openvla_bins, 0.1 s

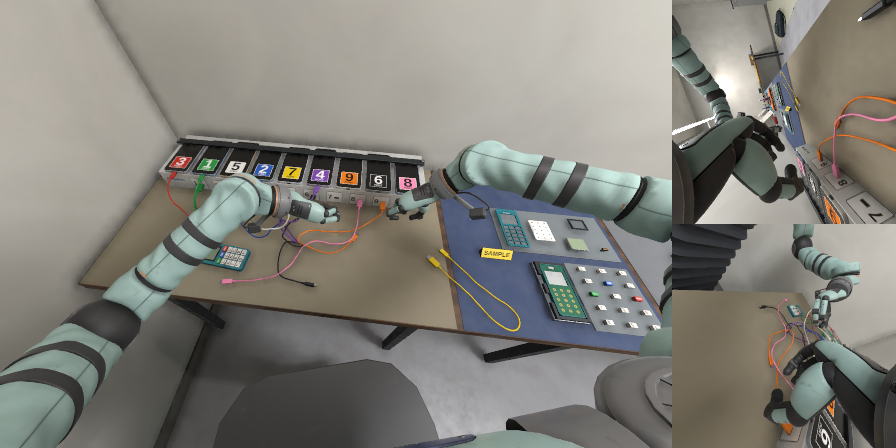R 163 -12 583, -4 48 87, -100 2 -6, 14, tips 14 21 90, 14 58 91, 6 37 63. L -20 -37 562, 42 -21 88, -87 -39 31, 13, tips 14 -22 91, 14 -57 92, 5 -36 62. Base. Head -9 46. Camera 1331, 2 -58 -82

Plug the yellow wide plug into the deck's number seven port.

145 137 125 129 115 108 42 128 128 128 128 128 128 128 128 128 128 128 128 128 128 128 39 128 128 128 128 128 128 128 128 128 128 128 128 128 128
